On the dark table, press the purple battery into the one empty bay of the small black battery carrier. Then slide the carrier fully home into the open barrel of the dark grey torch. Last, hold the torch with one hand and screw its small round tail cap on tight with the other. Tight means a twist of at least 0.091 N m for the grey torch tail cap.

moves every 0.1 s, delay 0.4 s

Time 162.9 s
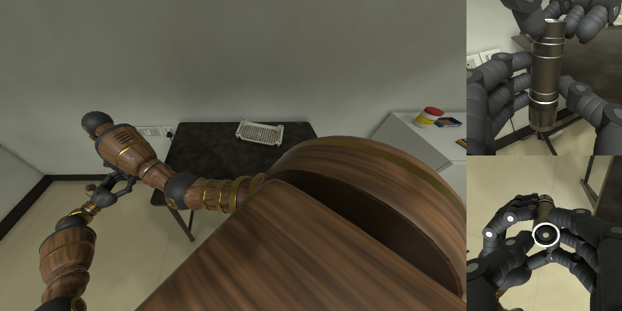C547 R389629357484599503596515522021t500482644i523513645m500521647r477514645e468595310 L385644356545502589588515455021t500520644i523481647m500482647r477480646e413612245

R500500499t500506498i500499499m500489496r500501500 Lt500504500i500495500m500495500r500495500
Rt500504499i500501500m500491497r500502501 Lt500509500i500491500m500491500r500492500
Rt500503499m500492497r500503501
Rt500503499 Lt500505501
Rt500502499i500502501m500493498r500502501
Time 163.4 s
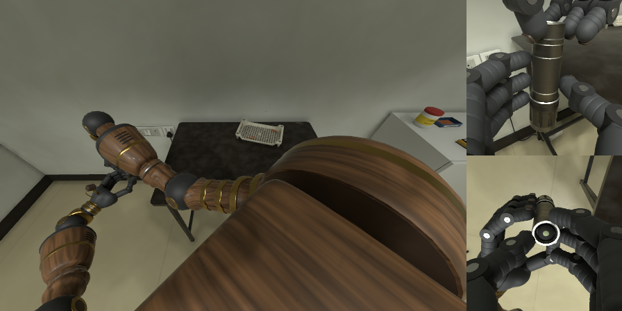C547 R389629357484599503597515522020t500483644i523513645m500520647r477512645e468595311 L385643356545502589588515455027t500524644i523479647m500479647r477478647e413612245

Rr500502501 L499500498
L496500490
Rt500504499 L492499481
L488499475
R501498499 L488498474
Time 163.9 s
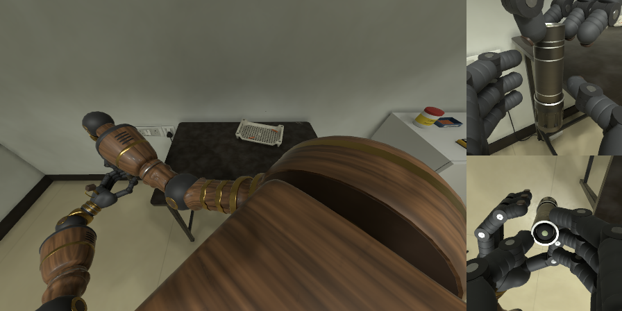C547 R389629357484599503597515522021t500481645i523514645m500520647r477515645e468595311 L385643356545502589588515455043t500532645i523470647m500471647r477470647e413612245

L491498481500500500500
L496499491
hold
hold
hold
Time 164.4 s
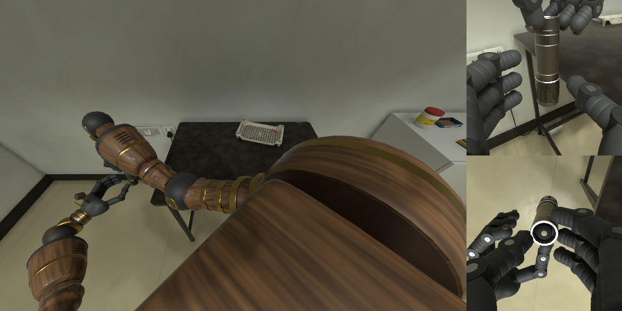C547 R389629357484599503596515522022t500480645i523515646m500520647r477516646e468595311 L380643347545502589588515456043t500532645i523470647m500470647r477470647e413617237

hold
hold
L500500499
hold
hold
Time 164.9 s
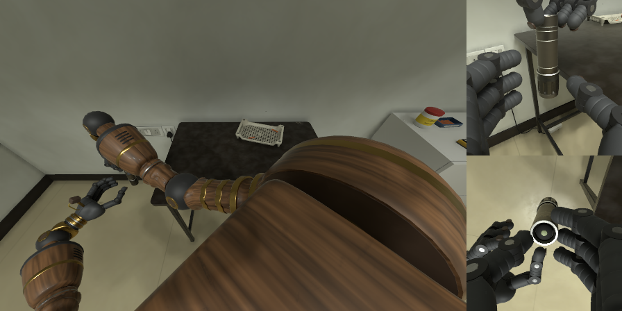C547 R389629357484599503597515521022t500481645i523515646m500520647r477516646e468595311 L379643344545502589588515456043t500532645i523470647m500470647r477470647e413618235

R500499499
hold
hold
R517499516502503502500 L500499500
R533498531504506505500
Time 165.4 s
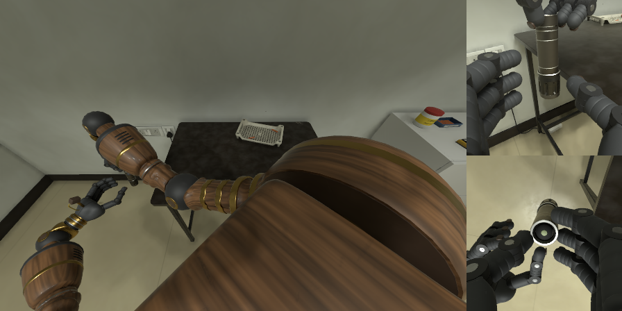C547 R389629357484599503597515522022t500481645i523515646m500520647r477516646e468595311 L379643344545502589588515456043t500532645i523470647m500470647r477470647e413618235

R540499538504507506500
R540498537505506506500 L502499500
R539497536505506505500
R537498536504507504500t500503499 L499500499
R536499537504507502500 L499500500
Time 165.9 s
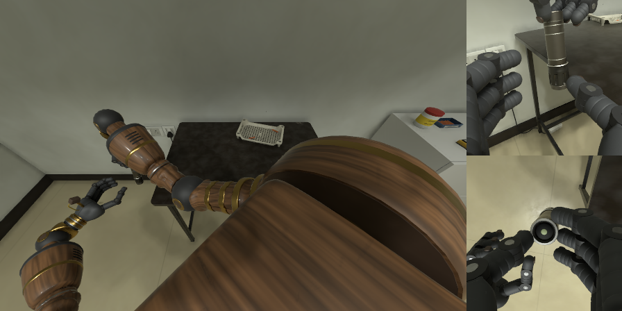C547 R396629364481598507597518518021t500481645i523515646m500520647r477516646e473601312 L379643344545502590588515456043t500532645i523470647m500470647r477470647e414618235

R537499537504507501500
R537497537503507501500t500504499
R538498537502507500500t500505498i500499499m500493498r500499499
R538498537501507498500t500506498
R538498537500507497500
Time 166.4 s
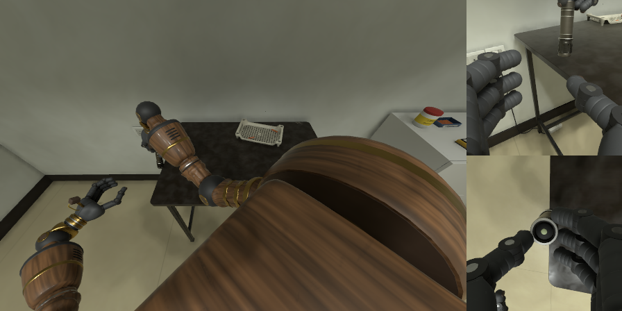C547 R417629384474595517597525507021t500481645i523515646m500519647r477516646e488611321 L379643344544502590588515456043t500532645i523470647m500470647r477470647e413618235

R538498538499507497500t500508498i500498500m500491498r500498500
R538498538497507496500t500510497i500498500m500490497r500498500
R537497537495507495500
R536498537494507494500t500507498m500491497
R535500536493507494500t500505498i500499500m500492497
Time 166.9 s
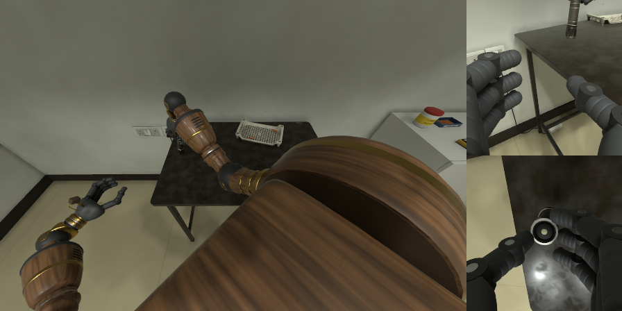C547 R437628405479595524597523495021t500481645i523514645m500520647r477515645e502611335 L379643344544502590588515456043t500532645i523470647m500470647r477470647e413618235

R533503533493507494500t500503499i500501500m500493498r500501501
R526510526495505495500t500502499r500502501
R517515518497503497500m500494498
R510512510t500502499i500501500r500502500
R506506505500501499500i500501501m500495499
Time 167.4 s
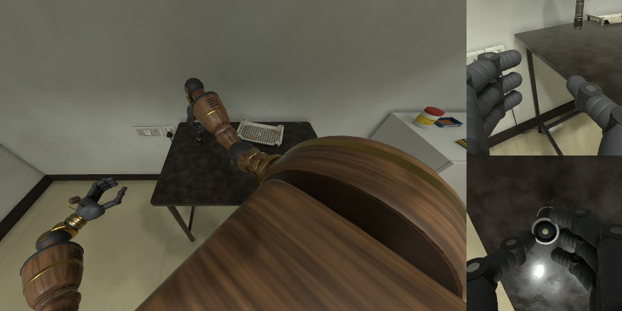C547 R458628426490598516597513480020t500482645i523514646m500520647r477513645e510598350 L379643344545502590588515456043t500532645i523470647m500470647r477470647e413618235

L500499499
R500500500500500500500t500505499i500499500m500493498r500499500
Rm500492498
hold
Rt500504499m500494498
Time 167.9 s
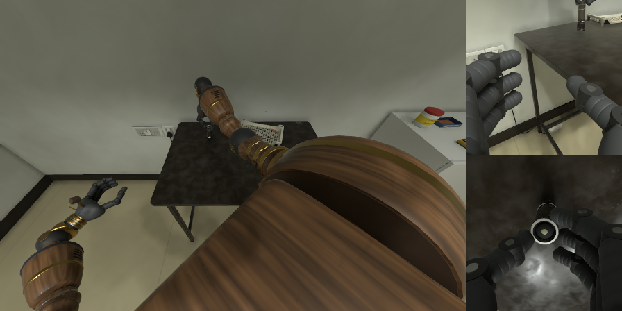C547 R467634435497599510596506474021t500481645i523515646m500520647r477515646e510590355 L379643344545502590588515456043t500532645i523470647m500470647r477470647e413618235

Rt500503499i500501500r500501500
Rt500502499m500495498
hold
Rm500495499r500501500
Ri500501500m500496499
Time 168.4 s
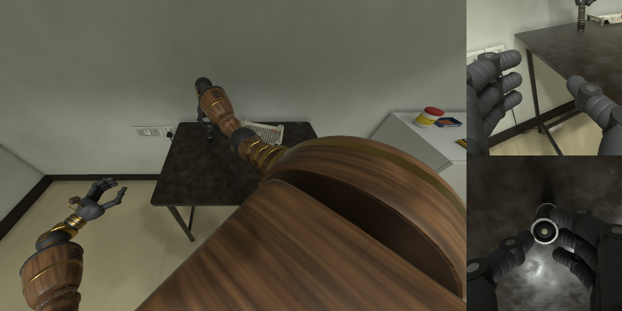C547 R467634435497599510596506474021t500481645i523515646m500520647r477515646e510590355 L379643344545502590588515456043t500532645i523470647m500470647r477470647e413618235

R501499499501500500500t500504499m500495499
R500501498505500499500i500499500m500494498
R500502497508500498500t500505499r500499500 L501499499
R500503498506500498500m500493498
R501503501503500499500t500504499m500494499
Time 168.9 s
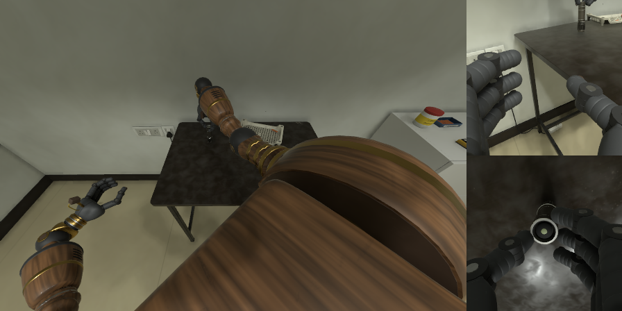C547 R467634435497599510596506474022t500481645i523516646m500520647r477516646e510590355 L379643344545502590588515456043t500532645i523470647m500470647r477470647e413618235

R501503501t500503499m500495499 L500499501
R501501500t500502499i500501500r500501500
R501501499
Rm500495498
R499501500
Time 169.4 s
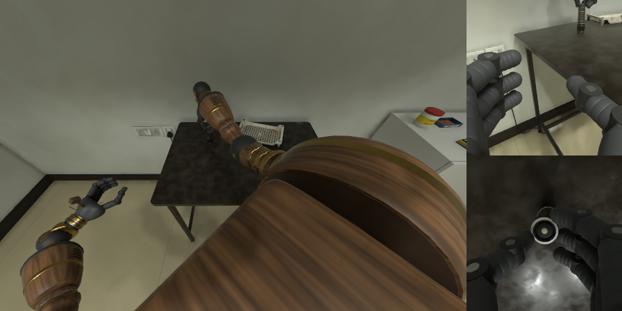C547 R467636434499598519597506475021t500481646i523515646m500520647r477515646e512596352 L379643344545502589588515456043t500532645i523470647m500470647r477470647e413618235

R499501500
hold
Rt500504499i500499500m500494499r500499500
Rm500496499 L500500500
Rt500501500i500499500m500499500r500499500
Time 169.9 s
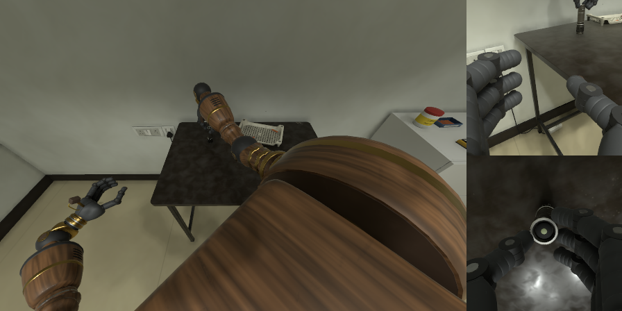C547 R467637434499598519597506475021t500481645i523516646m500519647r477516646e512596352 L379643344545502589588515456043t500532645i523470647m500470647r477470647e413618235

Rt500499500i500501500m500501500r500501500
Rt500497500i500503500m500502500r500503500
Rt500496500i500505500m500503500r500505500
Rt500494500i500506500m500504500r500506500
Rt500490499i500511500m500509499r500511500
Rm500507499
hold
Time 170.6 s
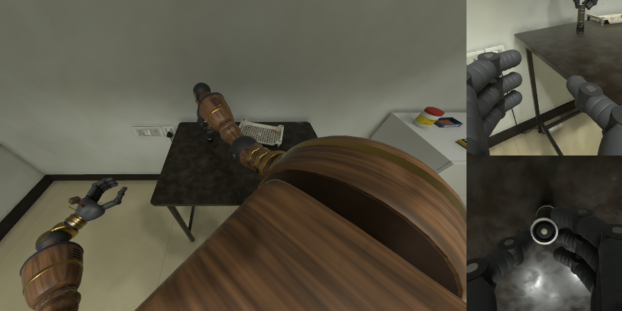C547 R466637434499598519597506475024t500480645i523516646m500521648r477516646e512596352 L379643344545502589588515456043t500532645i523470647m500470647r477470647e413618235

Rt500498500
R500498500
R500493500i500501500
R501488499
R502483498
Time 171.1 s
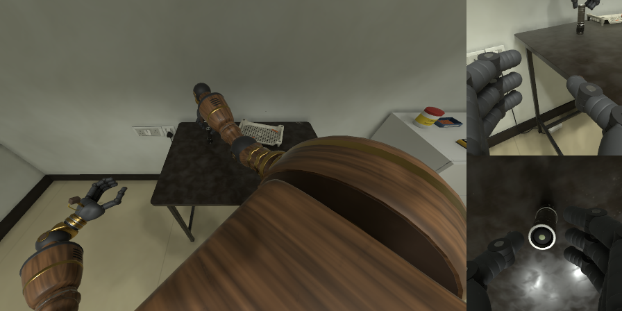C547 R466637434499598519597506475041t500470645i523527646m500529647r477528646e511596352 L379643344545502589588515456043t500532645i523470647m500470647r477470647e413618235

R503479495
R504473491
R505469488
R505467486
R505469486
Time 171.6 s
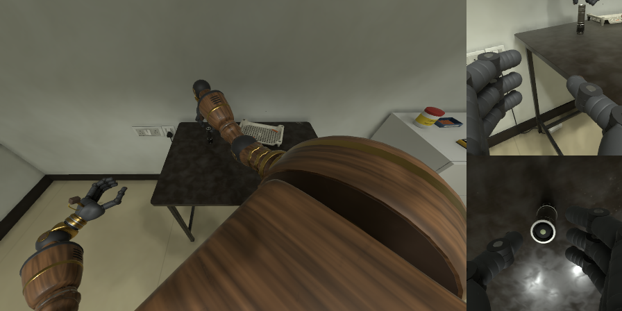C547 R467632434499598519597506475042t500470645i523529646m500529647r477529646e512596352 L379643344545502589588515456043t500532645i523470647m500470647r477470647e413618235

R504478490
R503488495 L501499500
R502496498
hold
R501500500
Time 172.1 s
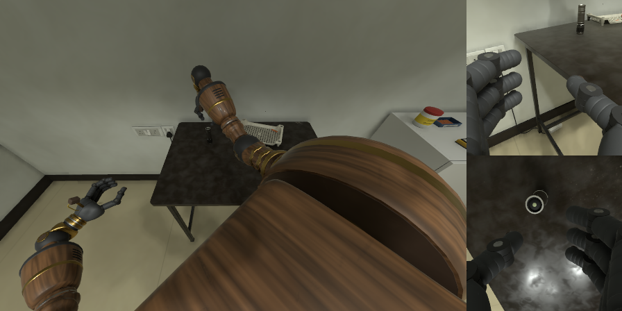C547 R469616428499598519597506475042t500470645i523529646m500529647r477529646e514596353 L379643344544502590588515456043t500532645i523470647m500470647r477470647e413618235

R501499500
hold
hold
hold
hold
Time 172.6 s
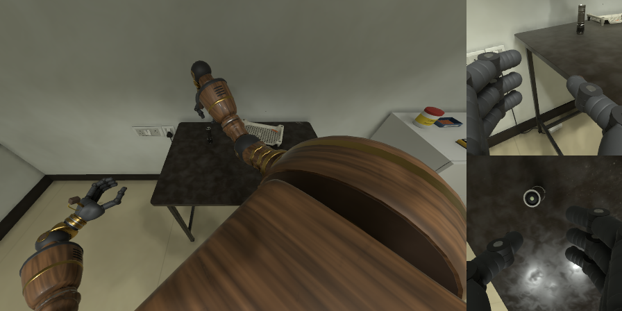C547 R470613426499598519597506475042t500470645i523529646m500529647r477529646e515596353 L379643344545502590588515456043t500532645i523470647m500470647r477470647e413618235

hold
hold
hold
hold
hold
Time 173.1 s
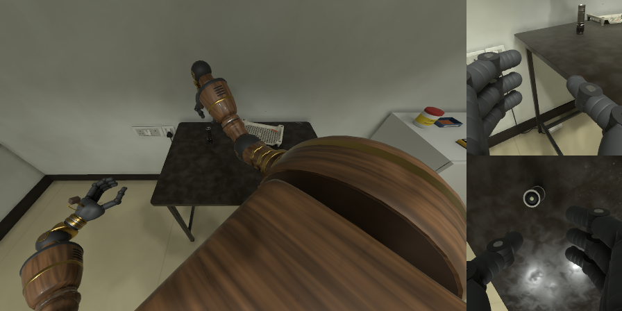C547 R470613426499598519597506475042t500470645i523529646m500529647r477529646e515596353 L379643344545502590588515456043t500532645i523470647m500470647r477470647e413618235

hold
hold
